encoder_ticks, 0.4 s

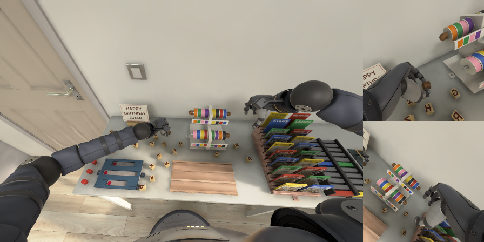R joints 40 86 -38 135 61 -69 52, 436 -326 1107, 0 0 -100, 100 -1 0, 37, tips 15 11 124, 15 82 125, 6 44 74, -10 40 66, -21 39 59. L joints 52 30 -82 92 25 -42 71, 568 11 891, 4 -33 -94, -97 22 -12, 10, tips 15 -29 124, 15 -62 125, 6 -45 63, -10 -43 56, -22 -41 51. Torso joints 799. Base. Camera 126 -10 1506, 64 -8 -77, -13 -99 0
2500,3027,1618,3579,2739,1264,2638,37,15,11,124,15,82,125,6,44,74,-10,40,66,-21,39,59,2644,2388,1119,3089,2331,1572,2861,10,15,-29,124,15,-62,125,6,-45,63,-10,-43,56,-22,-41,51,799,0,0,2048

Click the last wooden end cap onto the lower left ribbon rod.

2499,3027,1618,3579,2738,1265,2639,36,14,11,124,15,82,125,6,44,74,-10,40,66,-21,39,59,2578,2344,1164,3054,2315,1705,2937,0,17,-40,121,17,-52,122,6,-44,63,-10,-43,56,-21,-40,52,800,0,0,2048
